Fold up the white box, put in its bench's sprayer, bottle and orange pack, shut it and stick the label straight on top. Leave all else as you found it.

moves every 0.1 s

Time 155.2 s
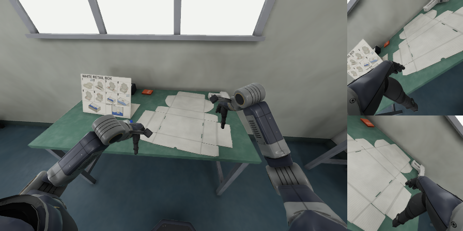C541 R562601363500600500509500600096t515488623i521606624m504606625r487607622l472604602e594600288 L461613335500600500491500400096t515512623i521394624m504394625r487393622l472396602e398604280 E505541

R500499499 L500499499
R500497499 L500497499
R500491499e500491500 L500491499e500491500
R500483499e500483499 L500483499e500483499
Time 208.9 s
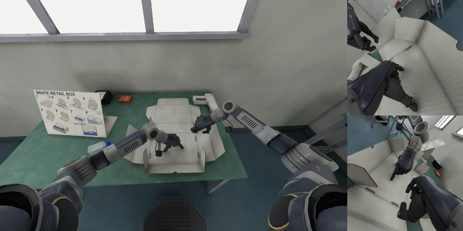C548 R540646351496600502400496501018t517524606i517570607m507544569r490541561l478540555e606592287 L501668332500600501402501481070t515512623i515397624m506456572r490460564l479461558e414613283 E500548

R501493545506500501500m500499505r500499504l500500503e482492525
R501497545t500499500r500500502l500500502e477490528
R500500545502500500500r500500502 Lm500500501
R499502539
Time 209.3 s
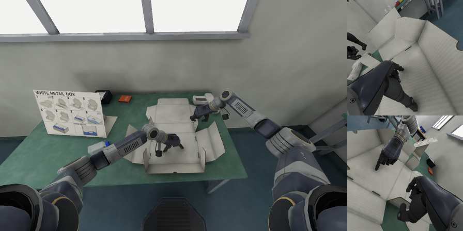C548 R541644371495600508400495501021t517522606i517572607m507543574r490540565l478540558e595588300 L501668332500600501402501481070t515512623i515397624m506456573r490460565l479461558e414613283 E500548

R499502530l500500501
R500502519501501500500
R501501511
Rl501499501
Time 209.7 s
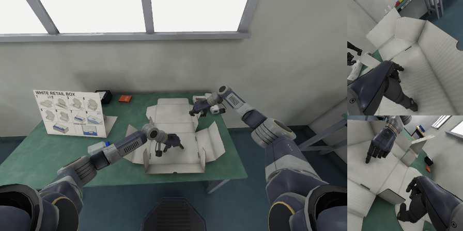C548 R541645381494599508400494501021t517522606i517572607m507543574r490540566l478540559e586585306 L501668332500600501402501481070t515512623i515396624m506456573r490460565l479461558e414613283 E500548

R500500501
hold
hold
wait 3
R500501500
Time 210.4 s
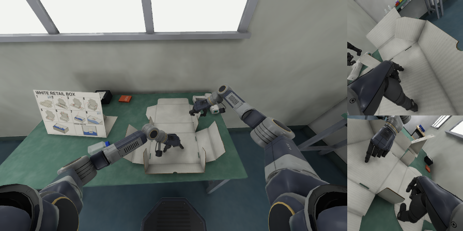C548 R541645381495599509400494502021t517522606i517572607m507543574r490540566l479539560e586585307 L501668332500600500402500481071t515512623i515396624m506456573r490460565l479461558e414613283 E500548

hold
hold
hold
R500506500t500505500i500495500
R500513500
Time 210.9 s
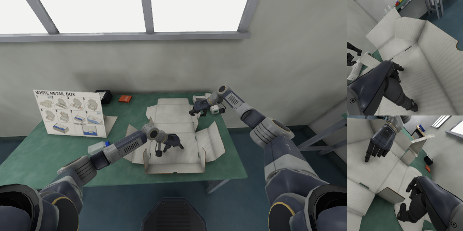C548 R541646382495599509400494502019t517523606i517571607m507543574r490540566l479539560e585585307 L501668332500600501402500481071t515512623i515396624m506456573r490460565l479461558e414613283 E500548

R499516500
R499514500i500495500
R500508500t500501500
Rt500502500i500496500
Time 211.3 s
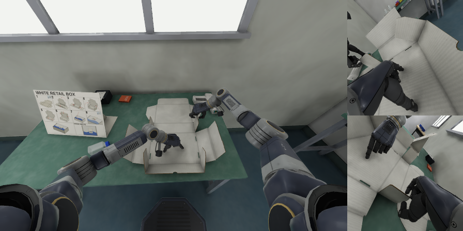C548 R540651382494599509400494502012t517527606i518564607m507543573r490540566l479539560e582587307 L501668332500600500402500481071t515512623i515396624m506456573r490460565l479461558e414613283 E500548

Rt500503500
Rt501504500i501495500
Rt501504500
Rt500504500i500495500
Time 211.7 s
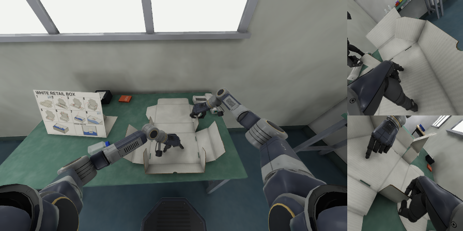C548 R541651382494599509400494502005t518531606i518560608m507543572r490540566l479539560e582587307 L501668332500600500402500481071t515512623i515396624m506456573r490460565l479461558e414613283 E500548

Rt500503500i500495500
Rt500503500i500495500
Rt500503500i501495500
Rt500503500i501496500
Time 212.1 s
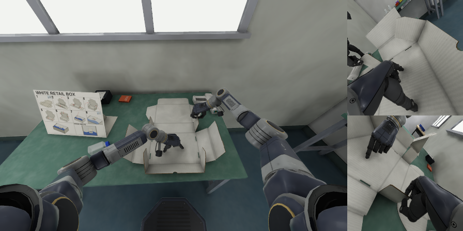C548 R541651382494599509400494502000t517535606i519554608m507543572r490540566l479539560e582587307 L501668332500600500402500481071t515512623i515396624m506456573r490460565l479461558e414613283 E500548

Rt500503500i500499500
R500500497t500499500
R499495490503500499500t501504497i501495497m500501500r500500499l500500499e520502489
R499490481506500498500t501510493i502489493m500500497r500500497l500500497e534504479
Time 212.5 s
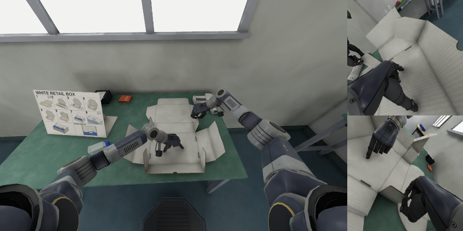C548 R541650380495599511400495502000t517536606i519552608m507543573r490540566l479539560e586588305 L502668332500600500402500481071t515512623i515396624m506456573r490460565l479461558e414613283 E500548

R498488474508500498500t502515491i503487491l501500497e537507473
R498489470508500498500t502514492m500500497r500500497e534508470
R498493468508500498500t502515492i502486491m500500497r500500497l501501497e530508470
R498497467508500498500m500500497e526508469
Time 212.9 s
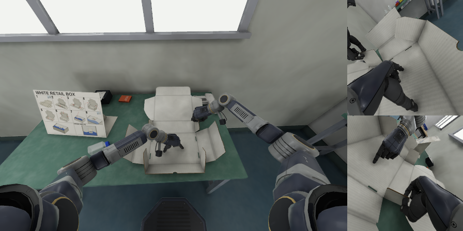C548 R540646370499597523400498501000t517537606i519551607m507544569r490540562l480539556e601591293 L501668332500600500402500481071t515512623i515396624m506456573r490460565l479461558e414613283 E500548

R498501466508500498500i503486490m500500497r500500497l500500498e522509469
R499505467508500499500m500500497r500500497l500500498e518511468
R500510468508500499500e514513467
R500513469507500499500m500500497r499501498l500501498e511514466
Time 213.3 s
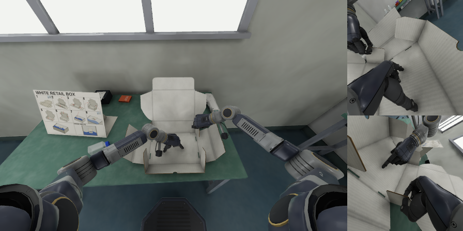C548 R540648357501593536400500501000t517538606i519552608m507543566r491540559l479540553e609596279 L501668332500600500402500481071t515512623i515396624m506456573r490460565l479461558e414613283 E500548

R500516471507500500500e508516466
R500519473508500500500e505517465
R500520477507500500500m500501499r500501499l500501499e501515469
R500519482505500500500
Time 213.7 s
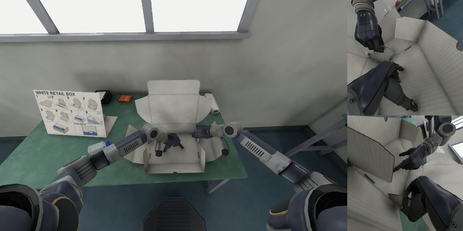C548 R540654347500588548400500501000t517538606i519552608m507544563r490541557l479541552e611602264 L501668332500600500402500481071t515512623i515396624m506456573r490460565l479461558e414613283 E500548

R500517489503500499500
R500515495i503485489m500501500r500501499 L498509499
R501512498 L498498499
R501510499 L498481500t501496501i501504501r500500501
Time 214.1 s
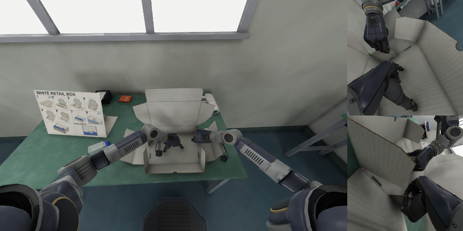C548 R539659345500586551400500501000t516537605i519551607m507545563r490542556l478541551e611605260 L501668332499600500402500481069t515511623i514396624m506456573r490460565l479461558e414613284 E500548

L497465499t501490503i501512503m500500499r500500499e490488507
L495457495t500479504i500522503m500500497r500500498l500500498e487485507
L490458490t500499500i500500499m500500499r500500499l500500499e485487502
L484460486499501499500t500497498i500501498m500500502r500500502l500500502e482489496
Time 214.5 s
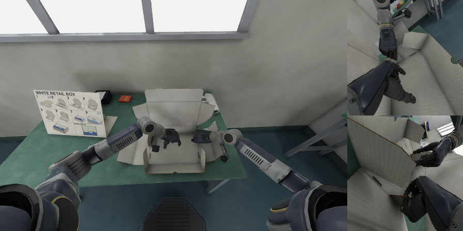C548 R539659344500586551400500501000t516537605i520551607m507545563r490542556l478541551e611605260 L499651330500600500402500481047t515496627i515413627m506456571r490460563l479461557e409607285 E500548

L475465483498503498500t500499496i500502491
L468471481496506497500t500493494i500510488
L463478480495507497500t500491489i501511484
L461483480495507497500t500489484i501510488
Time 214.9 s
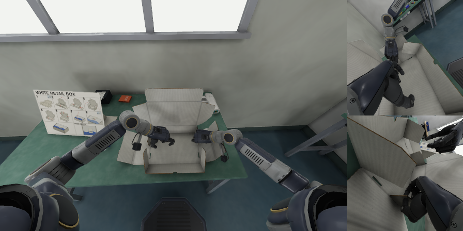C548 R539659344500586551400500501000t516537605i520551607m507545563r490542556l478541551e611605260 L485637322503600496401503488039t516492619i516420614m506456574r490460566l479461560e399604277 E500548

L458489482496506497500t501489487i501510494e480496469
L456495484497505498500t501488493i501508499e481496467
L462502488e487499470
L471509493t500496498i501507498m500500499r500500499l500500499e493502476
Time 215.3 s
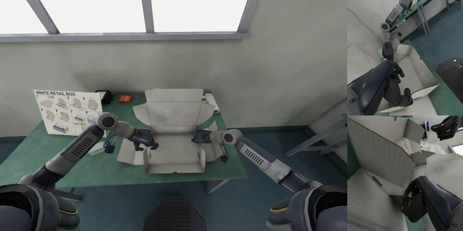C548 R540659344501586551400500502000t516537605i520551607m507545563r490542556l478541551e611605260 L468634315507599492400506494019t517478607i517430608m506456574r490460566l479461560e392603263 E500548

L483512497t499504500i500501500l501500500e498503485
L494510499t500501500i500499500m500500501r500500501e500503494
L500506500i500499500m500500501r500500501e501501499
L501503500t501493498i501505498m500500499r500500499l500500498
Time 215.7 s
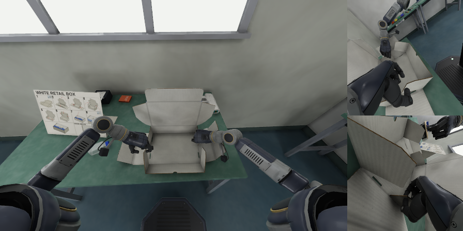C548 R539659344501586551400500501000t516537605i520551607m507545563r490542556l478541551e611605260 L463639314506599491400506494019t516478607i517432607m506456574r490460566l479461560e391605259 E500548

Lt500498500i500499500m499500500r500501500l499500500
Lt500499500r500500501
Lm500500501r500500501l500500501
hold
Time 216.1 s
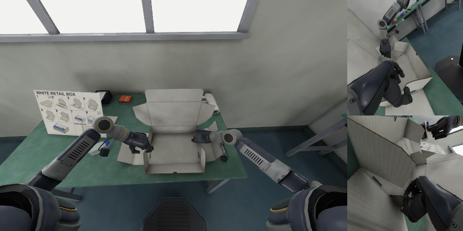C548 R539659344501586551400500502000t516537605i520551607m507545563r490542556l478541551e611605260 L463639314506599491400506494017t517475606i517431607m506456574r490460566l478461560e391605259 E500548

hold
L501500500
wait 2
L501507500t501499500i500501500
L502514500500501499500t501495500i500505500
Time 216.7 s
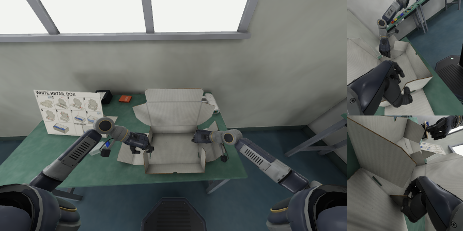C548 R539659344501586551400500501000t516537605i520551607m507545563r490542556l478541551e611605260 L464641314506599491400506494016t517475606i517431607m506456574r490460566l478461560e392605259 E500548

L501516500
L501514500i500505500
L501509500t500498500i500503500
hold
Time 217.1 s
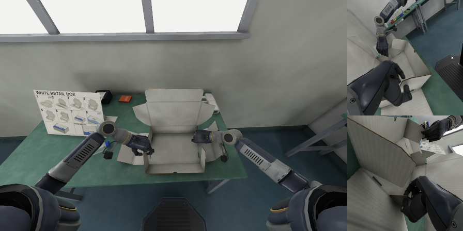C548 R539659344501586551400500501000t516537605i520551607m507545563r490542556l478541551e611605260 L464646314507599491400507495008t518470606i518437608m506456574r490460566l478461560e393608257 E500548

Li500500501
Lt500499499i501503499m500500499r500500499l500500499
Lt500499500i500503500m500500501r500500499l501500500
Lt500496500i500505500m500500501r499500500
Lt500496501i500504501r500500501
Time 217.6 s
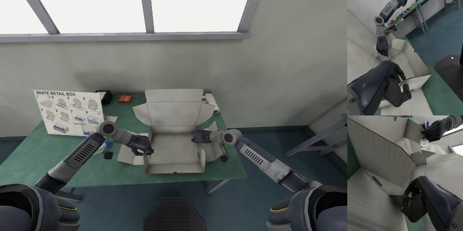C548 R539659344501586551400500501000t516537605i520551607m507545563r490542556l478541551e611605260 L464646314507599491400507495004t518467606i518441608m506457575r490460566l479461560e393608257 E500548

Lt500496500i501505500
Li501505500
Lt500498500i501506500
Lt500498500i500505499
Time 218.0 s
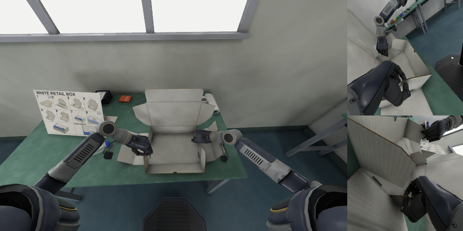C548 R539659344501586551400500501000t516537605i520551607m507545563r490542556l478541551e611605260 L464646314507599491400507495000t518464606i519447609m506457575r490460566l479461560e393608257 E500548

Lt500497500i500503499
Lt500499499i500503498m500500499r500500499
Lt501494496i502508495m500500497r500500497l500500498
Lt502488492i503513491
L500500501t501486491i502513490m500500497r500500497l500500497
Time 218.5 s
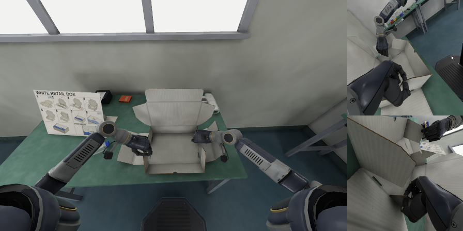C548 R539659344501586551400500502000t516537605i520551607m507545563r490542556l478541551e611605260 L464646314507599491400507495000t518463606i521449608m506457572r490460564l479461558e393608257 E500548

L501502510499500502500t501485491i501515490m500500497r500500497
L504505520497500504500m500500497r500500497l501499498
L505508524494500504500m500500497r500500497l501499498
L504510524493500504500m500500497r500500497l501499498
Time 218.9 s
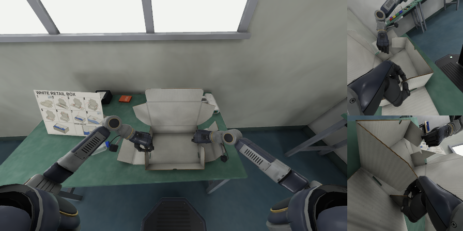C548 R539659345501586551400500502000t516537605i520551607m507545563r490542556l478541551e611605260 L465648321503599486400502495000t517463606i520449608m506456569r490460561l479460555e395606267 E500548

L503513523491500503500e509491534
L502516522489500501500m500500497r500499497l500500498
L500518521487500500500
L500519518488499499500m500500497l500500498
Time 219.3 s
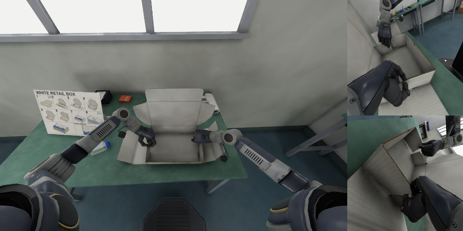C548 R539659345501586551400500502000t516537605i520551607m507545563r490542556l478541551e611605260 L466654330501595469400499495000t517463606i520449608m506456565r490459558l479460553e401602282 E500548

L499515511496498495500
L498510504504498491500t503485491m500499498r499499499l500499499
L498507501507498490500
L498506500507498491500
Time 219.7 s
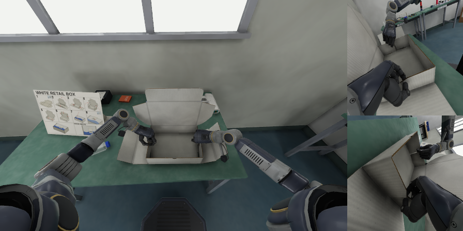C548 R539659345501586551400500502000t516537605i520551607m507545563r490542556l478541551e611605260 L466658333512594469401511493000t517463606i520449608m506456563r490459557l478459552e404606281 E500548

L499506499505498494500m500499500r500498499l500499499
L499506499503499497500
L499506499502499498500
hold
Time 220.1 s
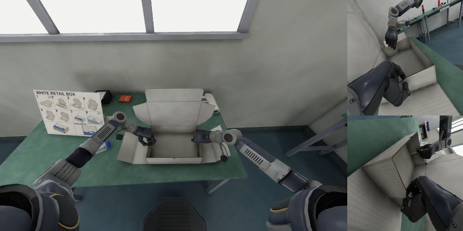C548 R539659345500586551400500502000t516537605i520551607m507545563r490542556l478541551e611605260 L466658334519595474402518491000t518463605i520449608m506455563r490457556l478458551e403608278 E500548

L498505499500500500500
hold
L499505499
Rt503513493i502488492
R501504499t501505498i501495497
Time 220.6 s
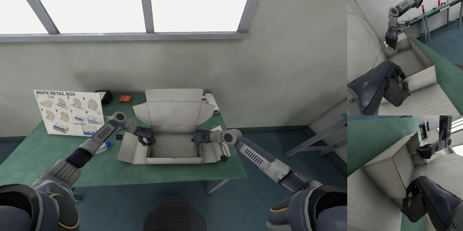C548 R539659345501586551400500502000t516537605i520551607m507545563r490542556l478541551e611605260 L466658334519595474402518492000t518463605i520449608m506455563r490457556l478458551e403608278 E500548

R501500499t500499500i500501500
R501495498t500498500i500502500
R501487497t500496501i499503500
R501471494499500501500t500496500i499504500
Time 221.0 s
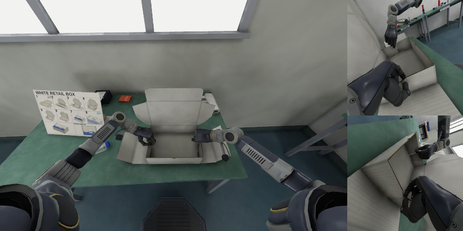C548 R540654343501587550400500501000t516535606i519554607m507545563r490542556l478541551e611604260 L466658333519595474402517492000t518463605i520449608m506455563r490457556l478458550e403608277 E500548

R501458489497500501500t501497500i499505500m500499504r500500503l500499501
R502461490492500502500t501490501i499512500m500499506r500499504l500498505e512479508
R504471494486499505500t499483503i498519500m500500506r500497504e508481514
R505479497483499506500t498484509i497524508m499500506r500499505l500499503e504485516
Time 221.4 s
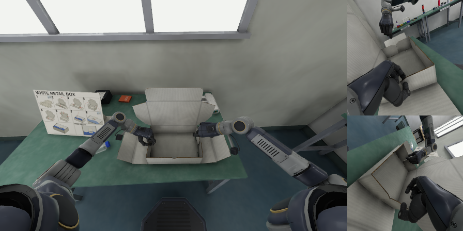C548 R541639339495593536400495501022t516521608i517571608m507544569r490540561l478539556e616596263 L466658334519595474402517492000t518463605i520449608m506455563r490457556l478458550e403608277 E500548

R506484497482499506500t499482516i497525518m499499505r500499504l501500502e502488516
R508485497483499506500t499473514i498526515m500499504r500501503e501489515
R512484498483499506500t501475507i500521505r500500502l501500502
R522484498485499507500r500500502l500500502
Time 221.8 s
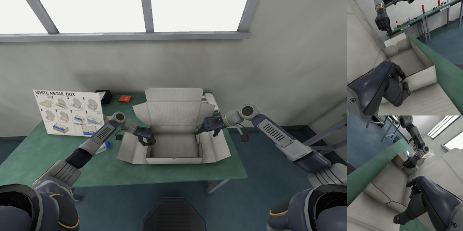C548 R546632337486598510401486502066t515492624i515603624m506543574r490540565l479539558e617591269 L466658333519595474402517492000t518463605i520449608m506455563r490457556l478458550e403608277 E500548

R533485498487499507500
R543487499492499505500t499497500l500500501e506492495
R548490500497499504500t499498500e507491491
R551492500499500503500e506493490
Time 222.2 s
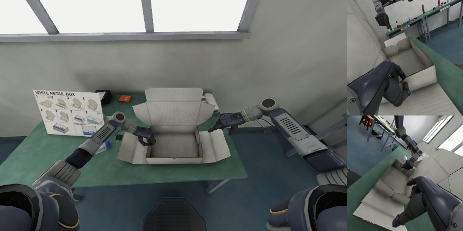C548 R565627337477597501403477502072t515487623i515605624m506543574r490540566l479539559e619588266 L466658333519595474402517492000t518463606i520449608m506455563r490457556l478458550e403609277 E500548

R551492499500500502500e506492492
R551493499500500503500e505492497
R549497500500500504500e503492501
R538513499500500507500
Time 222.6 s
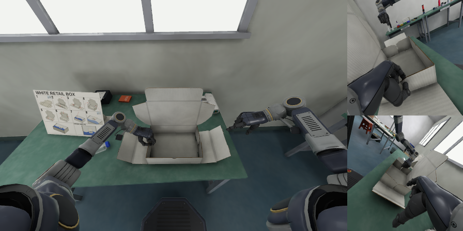C548 R587625337471596501404471503072t515487623i515605624m506543574r490540566l479539559e621585264 L466658333519595474402517491000t518463606i520449608m506455563r490457556l478458550e403608277 E500548

R524533497500500510500
R511530497500500507500
hold
Lt502486493i503515489
